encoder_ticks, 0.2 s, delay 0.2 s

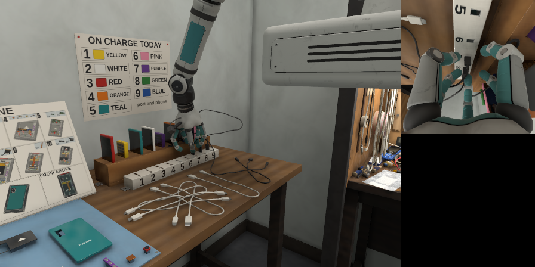R joints 8 63 85 -37 28 71, 659 -159 78, 10 -30 -95, 68 -68 29, 46, tips 0 -37 147, 48 -15 147, 20 27 146, -13 18 147, -21 -7 147. Torso joints 851. Base. Camera -31 560 354, 65 -72 -23, -74 -67 -1
2142,2768,3017,1624,2367,2854,46,0,-37,147,48,-15,147,20,27,146,-13,18,147,-21,-7,147,851,0,0,2048

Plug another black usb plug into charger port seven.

2118,2725,3045,1641,2387,2857,46,0,-37,147,48,-16,147,21,28,146,-14,18,147,-20,-7,147,851,0,0,2048
